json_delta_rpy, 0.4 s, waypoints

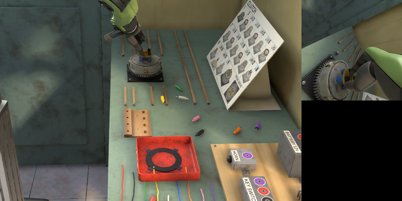R 348 -507 109, 14 -47 -87, 97 24 3, 7, tips 15 31 125, 15 62 126, 6 43 74, -10 40 66. Base. Camera -1148 -604 814, 85 3 -53, 5 -100 3

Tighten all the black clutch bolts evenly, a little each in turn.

{"arm": {"position": {"x": 0.3, "y": 0.0, "z": -2.7}, "rotation": {"roll": 0.0, "pitch": -0.2, "yaw": -0.1}, "grip": 0.05, "thumb": {"thumb_x": -0.1, "thumb_y": 3.1, "thumb_z": 0.0}, "index": {"index_x": 0.4, "index_y": -2.6, "index_z": 0.0}, "middle": {"middle_x": 0.1, "middle_y": 0.1, "middle_z": -0.2}, "ring": {"ring_x": 0.0, "ring_y": 0.0, "ring_z": 0.1}}}
